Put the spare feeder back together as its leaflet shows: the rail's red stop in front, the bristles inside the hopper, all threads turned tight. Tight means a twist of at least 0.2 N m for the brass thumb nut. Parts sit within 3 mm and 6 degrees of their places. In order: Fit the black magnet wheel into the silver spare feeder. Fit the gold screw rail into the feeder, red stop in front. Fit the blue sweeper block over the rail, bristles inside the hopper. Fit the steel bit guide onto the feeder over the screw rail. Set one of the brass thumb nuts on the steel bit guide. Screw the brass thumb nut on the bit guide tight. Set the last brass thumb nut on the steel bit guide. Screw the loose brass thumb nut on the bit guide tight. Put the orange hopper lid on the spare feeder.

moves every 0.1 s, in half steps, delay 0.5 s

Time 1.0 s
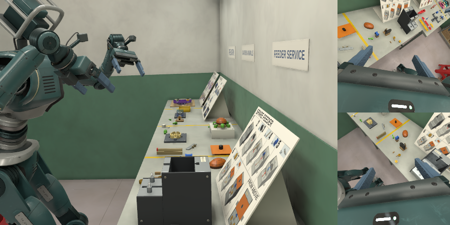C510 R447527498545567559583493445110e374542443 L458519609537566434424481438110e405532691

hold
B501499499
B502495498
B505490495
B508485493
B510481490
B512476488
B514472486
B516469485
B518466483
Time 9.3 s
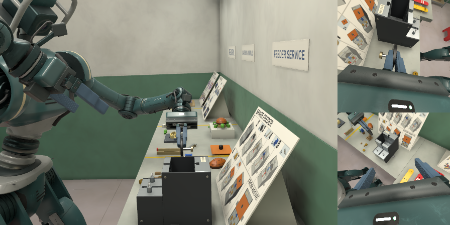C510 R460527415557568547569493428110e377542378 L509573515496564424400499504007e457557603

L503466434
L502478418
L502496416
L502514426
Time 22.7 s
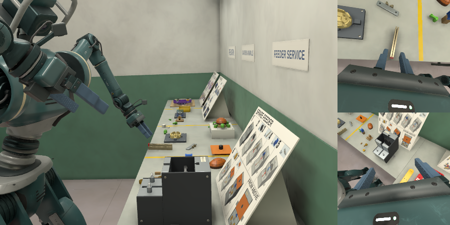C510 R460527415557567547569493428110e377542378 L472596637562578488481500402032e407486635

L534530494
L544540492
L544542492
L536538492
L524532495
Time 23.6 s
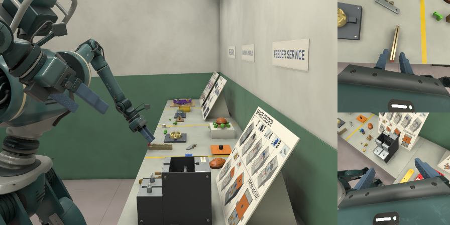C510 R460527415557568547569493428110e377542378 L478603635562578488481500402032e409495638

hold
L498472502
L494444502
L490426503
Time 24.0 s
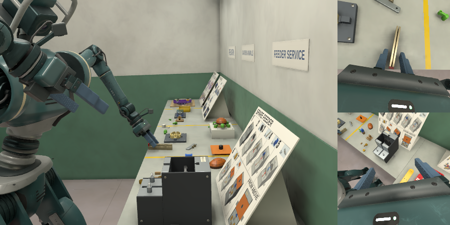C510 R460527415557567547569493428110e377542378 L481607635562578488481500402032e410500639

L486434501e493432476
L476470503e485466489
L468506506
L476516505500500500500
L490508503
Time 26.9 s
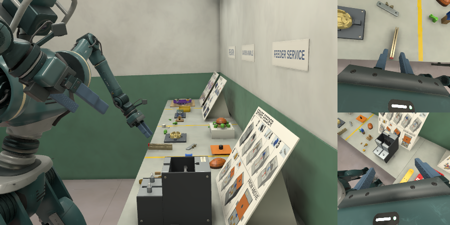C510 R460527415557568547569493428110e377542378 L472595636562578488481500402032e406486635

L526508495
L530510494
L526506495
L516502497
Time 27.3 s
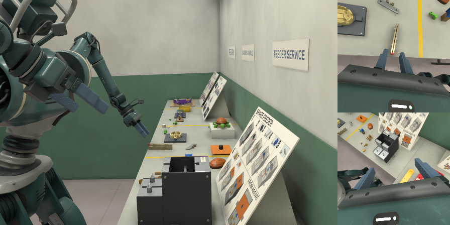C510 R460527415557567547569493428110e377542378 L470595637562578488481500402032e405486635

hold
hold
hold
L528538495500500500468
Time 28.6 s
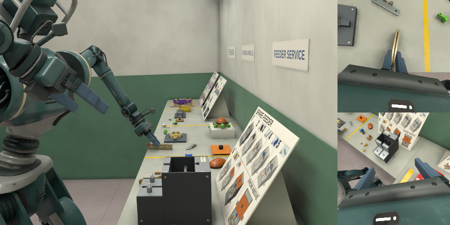C510 R460527415557567547569493428110e377542378 L483607634562578488481500402011e410501639

hold
L500500502
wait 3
L500472500
L502446496
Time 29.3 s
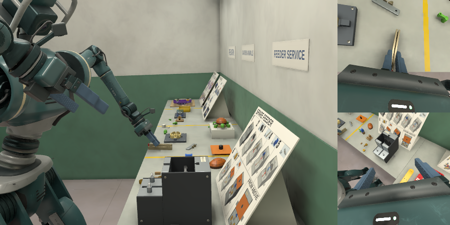C510 R460527415557568547569493428110e377542378 L483607634562578488481500402011e410501639

L513434471
L521440443
L528444424500498500500e436524507
L530450416e444544511
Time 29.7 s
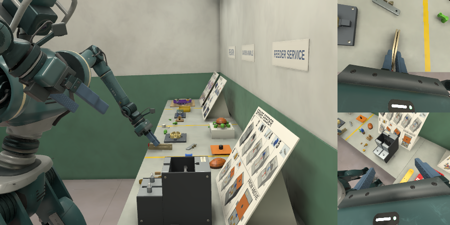C510 R460527415557568547569493428110e377542378 L483605634562578488481500402011e410499639

L535452410500498498500e474546509
L537456400500498498500
L538458390500496498500
L533466394
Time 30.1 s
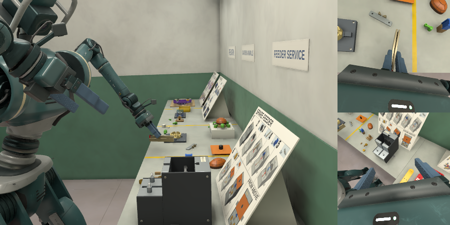C510 R460527415557568547569493428110e377542378 L487593625561578489482500402011e403495638

L527476408500498498500
L522482419500498498500
L520484423
L519484409500498500500
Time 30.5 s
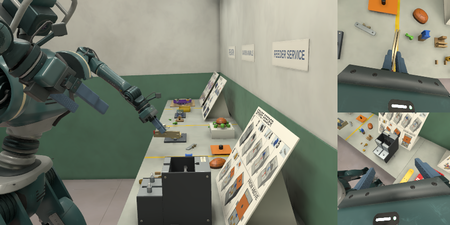C510 R460527415557568547569493428110e377542378 L494584604562578490484500401011e402505640

L520482389498496500500
L520478377
L516478377500496500500
L511480399e603554445
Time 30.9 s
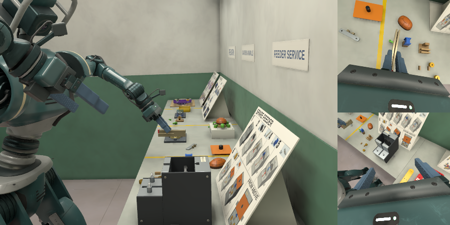C510 R460527415557568547569493428110e377542378 L498580588562578491485500401011e410512641

L506484418500498498500e583536446
L504486422e577524442
L499486412498498500500e582524430
L496480392
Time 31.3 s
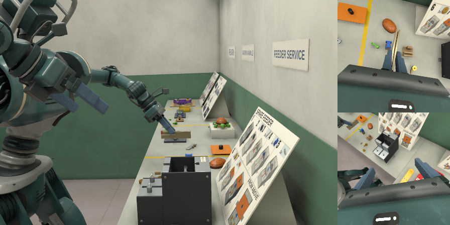C510 R460527415557568547569493428110e377542378 L502576562562578492487500401011e435528634

L492478378500496500500
L490478378
L486482391500498500500e570502384
L485484411498498500500e555472407
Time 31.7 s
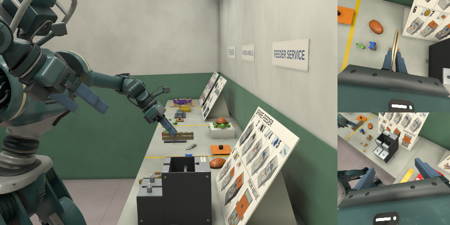C510 R460527415557568547569493428110e377542378 L503573545562578493489499401011e453535621

L486488425e546452423
L484490419e542442416
L479492403500498500500e538440392
L474494393e530440382
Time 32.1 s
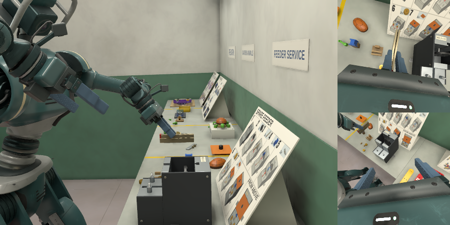C510 R460527415557568547569493428110e377542378 L501569520562578494491500400011e471539597

L472498391500498500500e518446381
L473502397e504468386
L473506405498498500500e495492398
L478508423
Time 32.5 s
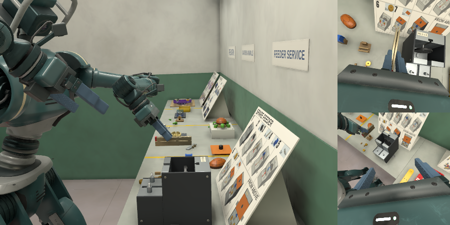C510 R460527415557568547569493428110e377543378 L499567506562578495492499400011e478532584

L483506441
L490504466
hold
hold
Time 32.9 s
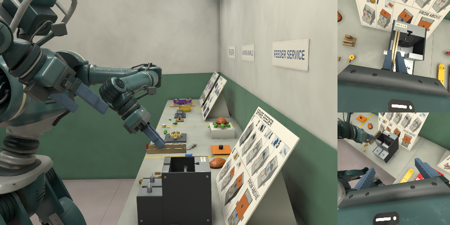C510 R460527415557568547569493428110e377542378 L493567481562578496495500400011e481521554

hold
L500502502502498500500
L502506504
L502516502
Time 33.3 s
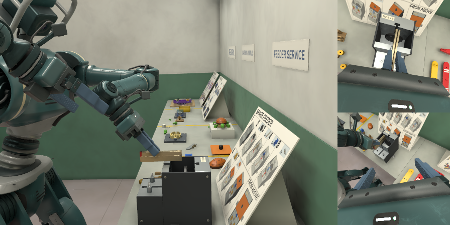C510 R460527415557568547569493428110e377542378 L490568473562578496495499400011e480522546

L502528502502500500500
L498534500508500500500
L498534500514500499500
L500528500
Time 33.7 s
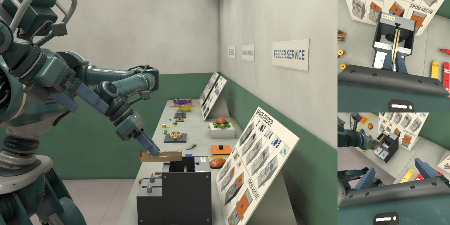C510 R460527415557567547569493428110e377542378 L491569473562578497496500400011e480523546

L500522500
L500514498
L500508494
L498508496494500500500
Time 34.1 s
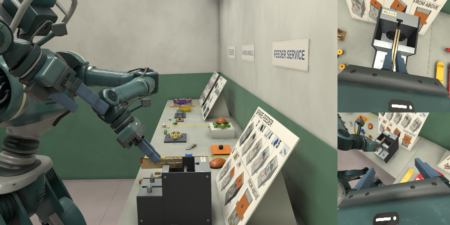C510 R460527415557568547569493428110e377542378 L491575474562578500496504400011e479525545

L498510500490500503500
L500504504490500503500
hold
L500498500
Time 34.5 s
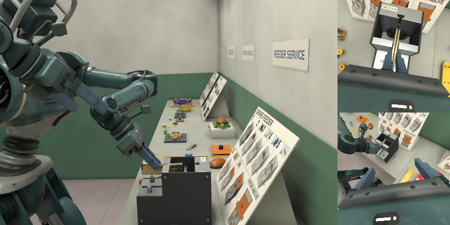C510 R460527415557567547569493428110e377542378 L491578473563578503496507400011e478526542

hold
hold
hold
L502512500498500504500
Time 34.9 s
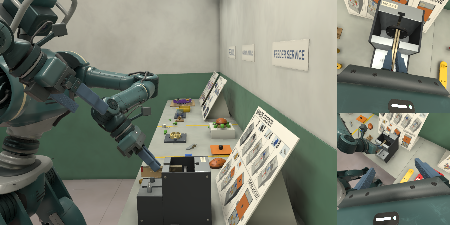C510 R460527415557567547569493428110e377542378 L491580474562579498496501400011e479528545

L502524500499500510500
L502532502499500510500
L502532500498500506500
L500528500
L500520500
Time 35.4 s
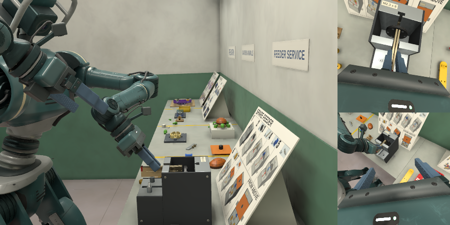C510 R460527415557567547569493428110e377542378 L491580473562579499496501400011e479528545

L498514500500500498500
L498512500500502496500
L498508500
L500502500500500498500
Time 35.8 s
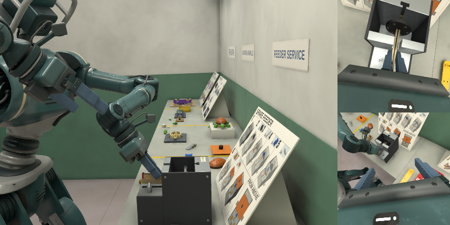C510 R460527415557568547569493428110e377542378 L491587474557582498496500400011e479532546

hold
hold
L496500500500500496500
L492502500500500494500
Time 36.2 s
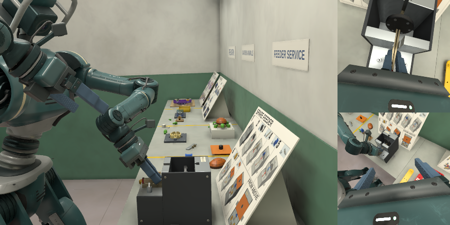C510 R460527415557568547569493428110e377542378 L491589474558581497496500400011e478533546

L492504500500500494500
L494506500500500496500
L496510500
L496512500
L496510500
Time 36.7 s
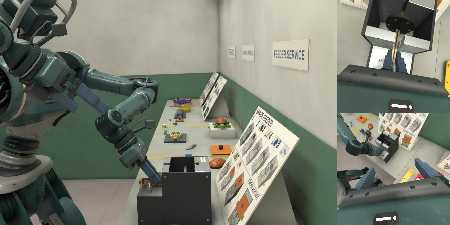C510 R460527415557568547569493428110e377542378 L491589474559580497496500400011e478533546

hold
hold
L496508500500500502510
hold
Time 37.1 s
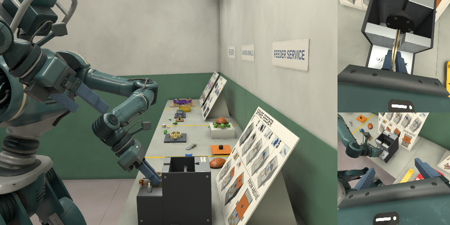C510 R460527415557568547569493428110e377542378 L491591474563578497496500400011e478534545

hold
hold
L498488500
L494464502
L496434508500508498500
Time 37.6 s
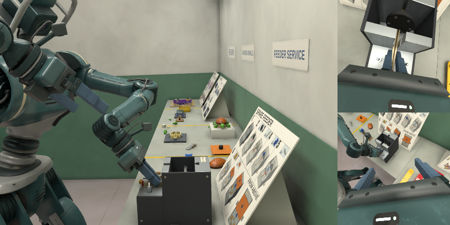C510 R460527415557567547569493428110e377543378 L490592474562579497496500400018e478535545

L501410522500522496500
L514398539500536496500
L525396555500544496500
L536420566500548494529
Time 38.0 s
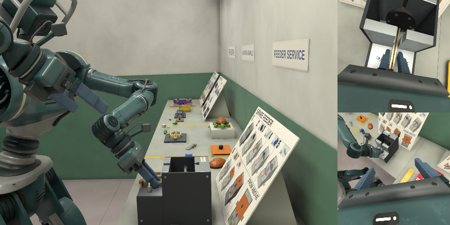C510 R460527415557568547569493428110e377542378 L490590474562579497496500400021e478533545

L544458576500548494500e488464653
L546494574500540496500e475486641
L541512564498532496500e470498616
L535524562498528498500
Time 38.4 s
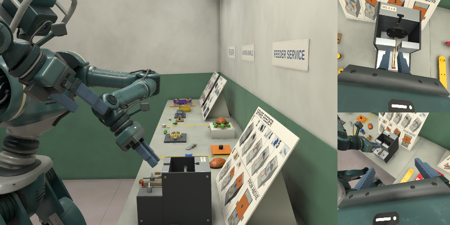C510 R460527415557567547569493428110e377543378 L491571479562577485478499402021e482521561

L536532578498532498500
L533538596498538498500
L523538601498540496500
L515534591498536496500e425492592
